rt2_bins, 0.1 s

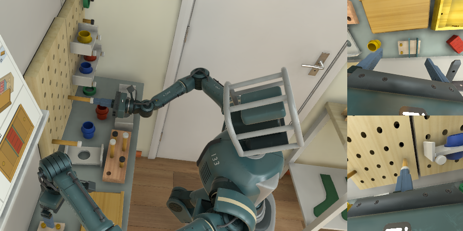R 632 -151 193, 96 27 2, 27 -96 0, 0. L 510 328 244, 0 0 -100, 0 100 0, 110. Base. Camera 228 693 1133, 6 -69 -72, -94 -28 18

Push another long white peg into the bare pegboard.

0 132 129 128 128 128 128 255 128 128 128 128 128 128 0 128 128 128
